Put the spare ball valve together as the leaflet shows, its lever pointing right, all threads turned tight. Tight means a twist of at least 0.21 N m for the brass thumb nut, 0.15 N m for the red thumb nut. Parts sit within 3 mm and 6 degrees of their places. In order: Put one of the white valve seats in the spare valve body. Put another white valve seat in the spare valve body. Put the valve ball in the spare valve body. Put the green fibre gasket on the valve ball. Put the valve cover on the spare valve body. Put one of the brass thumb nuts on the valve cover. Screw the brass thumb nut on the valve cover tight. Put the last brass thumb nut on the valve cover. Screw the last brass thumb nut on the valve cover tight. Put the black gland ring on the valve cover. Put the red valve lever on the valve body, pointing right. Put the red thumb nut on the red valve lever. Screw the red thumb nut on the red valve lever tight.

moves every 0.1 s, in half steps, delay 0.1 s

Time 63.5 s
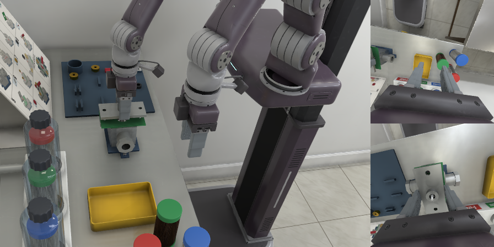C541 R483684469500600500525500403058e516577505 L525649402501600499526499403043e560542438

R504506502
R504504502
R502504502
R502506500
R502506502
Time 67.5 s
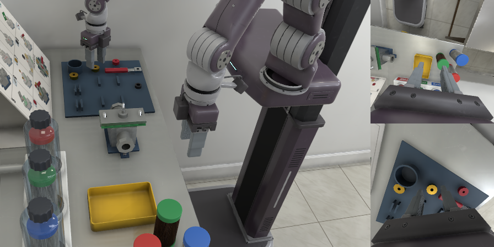C541 R452702549500600500556500583043e491587551 L525649402501600499526499403043e560542438

hold
hold
hold
hold
hold
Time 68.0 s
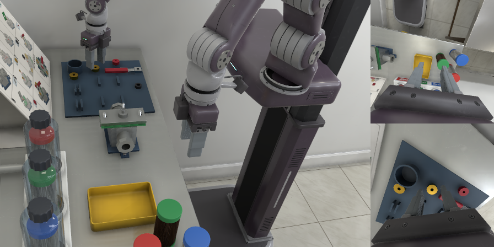C541 R452702549500600500556500583043e491587551 L525649402501600499526499403043e560542438

hold
R502498500
hold
hold
R502502500
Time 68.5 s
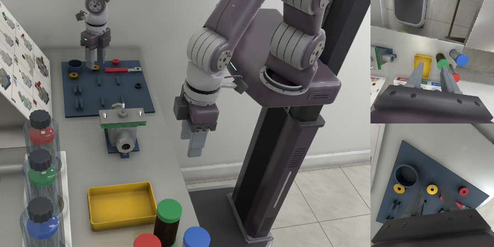C541 R452702549500600500556500583043e491587551 L525649402501600499526499403043e560542438

R502508502
R502516502500502500500
R500520502
R500518500
R502512500
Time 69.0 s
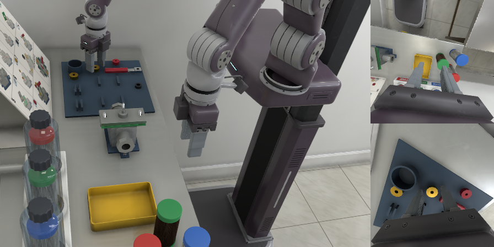C541 R452706549500600500557500582043e490591551 L525649402501600499526499403043e560542438

hold
hold
R502498502498500500460
R502498502498500498460
R502498502500500500461
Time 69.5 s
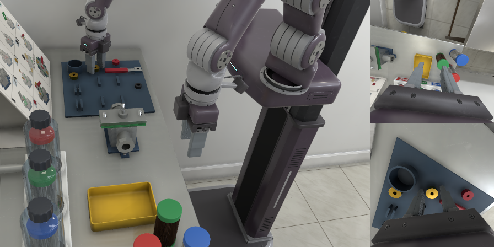C541 R452707549500600499557500582028e490591551 L525649402501600499526499403043e560542438

hold
hold
hold
R502486500
R502470496
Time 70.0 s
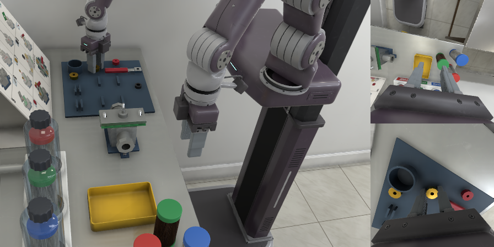C541 R452705549500600500557500582028e490590551 L525649402501600499526499403043e560542438

R504452482500494500500
R510442462500486498500
R518446432500476498500
R524458404500468500500
R526466390500464500500
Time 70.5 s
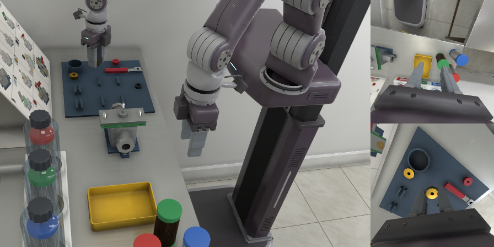C541 R455693535500600500543500590028e495580542 L525649402501600499526499403043e560542438

R528468386498462498500
R528468386498460498500
R528468386498460500500
R528468386498460500500
R528466384498460500500
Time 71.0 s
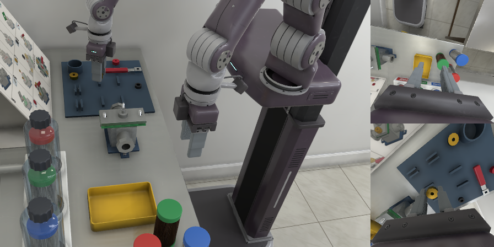C541 R462685505500600501508499600028e503576525 L525649402501600499526499403043e560542438

R528468384498462500500
R528468386498462498500
R528470390498462498500
R526472398498464500500
R522488418498472500500
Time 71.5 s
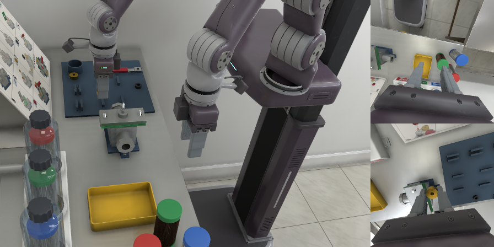C541 R469677472500600501470500596028e510577510 L525649402501600499526499403043e560542438

R516506442498480500500
R508520468498488500500
R502522488498494500500
R502514498
R502504502
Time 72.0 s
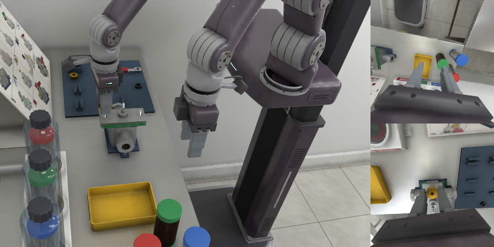C541 R471681466501600500463500593028e511583505 L525649402501600499526499403043e560542438

hold
hold
hold
hold
R500498504
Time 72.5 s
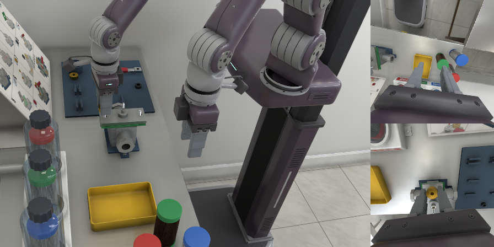C541 R471681466501600500463500593028e511583505 L525649402501600499526499403043e560542438

hold
R502498504
hold
hold
hold
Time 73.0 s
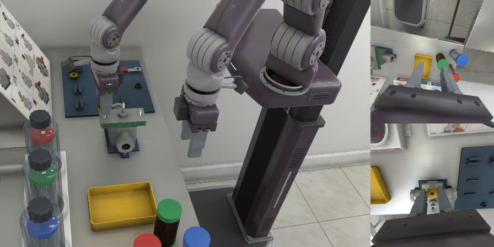C541 R471681466501600500463500593028e511583505 L525649402501600499526499403043e560542438

R504500504
R506504504
R506504504500500502500
R504504504
R502504502
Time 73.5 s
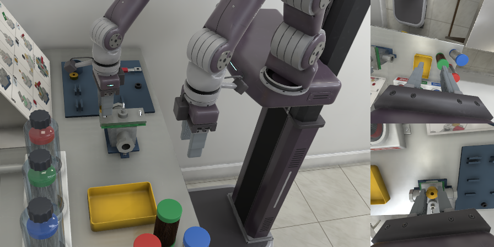C541 R471683466500600500463500593028e511583505 L525649402501600499526499403043e560542438

R502504502
R502506502
R502506504
R502506504
R502506504
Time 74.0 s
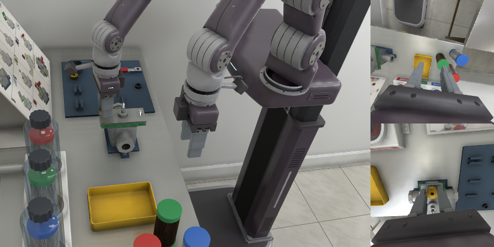C541 R471685466500600500463500593028e511584504 L525649402501600499526499403043e560542438

R502504502
hold
hold
hold
R502502504500548500500
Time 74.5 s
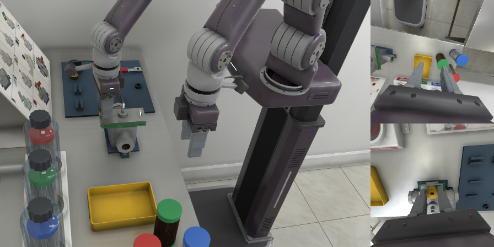C541 R471685466500600500463500593028e511585504 L525649402501600499526499403043e560542438

R502502504500596498500
R502502504500614498500
R502502504500618500500
R502502504500618500500
R502502506500618498500
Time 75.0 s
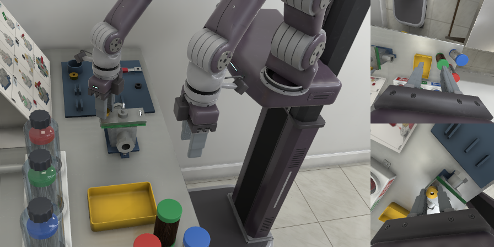C541 R471685466499600500558500582028e511585504 L525649402501600499526499403043e560542438

R502502506500618498500
R504502506500618500500
R504502506500616500500
R504502506500616498500
R504502508500618498500
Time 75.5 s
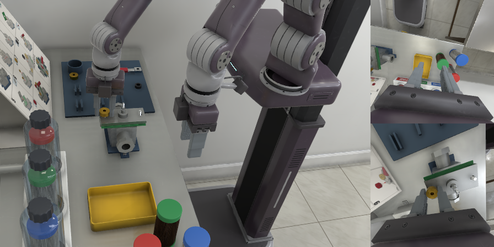C541 R471685466499600500599501488028e511585504 L525649402501600499526499403043e560542438

R506502508500618498500
R506502506500618498500
R506502506500618498500
R508502506500618498500
R508502506500618498500
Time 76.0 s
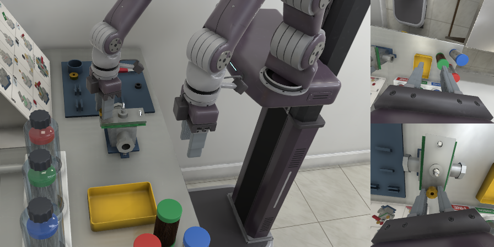C541 R471685466499600500535500406028e511585504 L525649402501600499526499403043e560542438

R508502506500616498500
R508502504498616498500
R508502504498618498500
R506502504500618498500
R506502504500618498500
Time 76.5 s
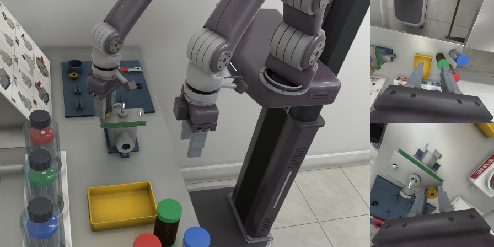C541 R471685466499600500434500425028e511585504 L525649402501600499526499403043e560542438

R506502504498618498500
R506502504498616498500
R506502504500616498500
R506502504500618498500
R506502504500610498500
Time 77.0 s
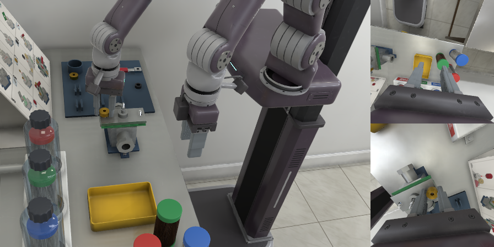C541 R471685466499600500403499523028e511585504 L525649402501600499526499403043e560542438

R506502504500570498500
hold
R504502504500506500500
hold
hold
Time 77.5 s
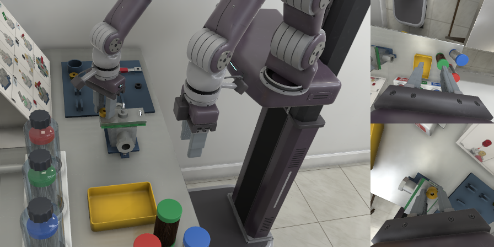C541 R471685466499600500415499552028e511585504 L525649402501600499526499403043e560542438

R502498502500500500500
hold
hold
hold
R502498502500500500510
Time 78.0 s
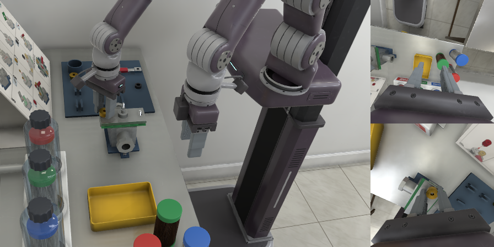C541 R471685466499600500415499552028e511585504 L525649402501600499526499403043e560542438

R502498502500500500509
hold
hold
R500498504500496500500
R502500504500460500500
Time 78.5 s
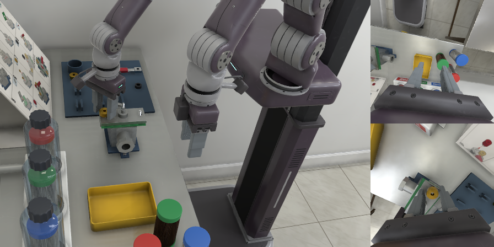C541 R471685466500600500412499548037e511585504 L525649402501600499526499403043e560542438

R504502504500414500500
R504502502500388500500
R502500502500382500500
R502498502500382500500
R502498504500382500500
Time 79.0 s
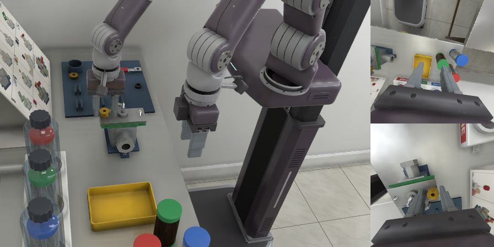C541 R471686466500600500414500449037e511586504 L525649402501600499526499403043e560542438

R502498502500382500500
R502498502500380500500
R502498502500380500500
R502498504500382500500
R502498504500382502500
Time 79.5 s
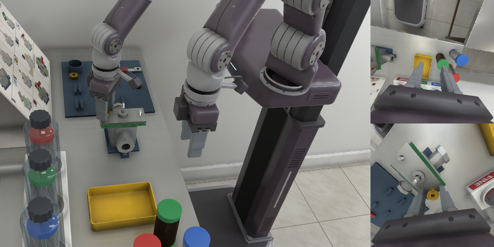C541 R471686466500600500496500400037e511586504 L525649402501600499526499403043e560542438

R502498502500382502500
R502498502500382500500
R500498502500382500500
R500500502500380500500
R502500502502380502500
